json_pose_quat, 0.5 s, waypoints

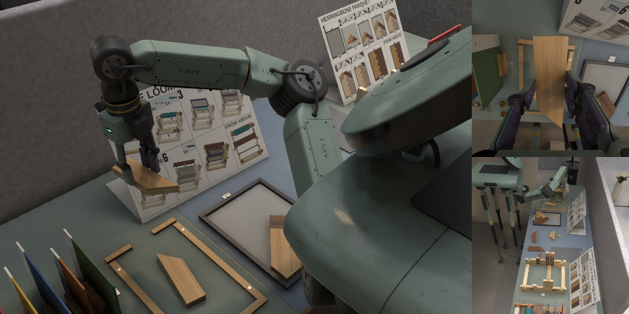R 637 125 1060, -5 -5 -100, 11 -99 5, 43. Base. Camera -44 494 1677, 58 -54 -62, -68 -73 0
{"arm": {"position": [0.637, 0.125, 1.060], "rotation": [0.026, 0.998, 0.057, -0.024], "gripper": 0.043}, "base": [0.000, 0.000, 0.000]}

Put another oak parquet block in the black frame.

{"arm": {"position": [0.566, 0.022, 1.060], "rotation": [0.054, 0.952, -0.299, -0.029], "gripper": 0.034}}
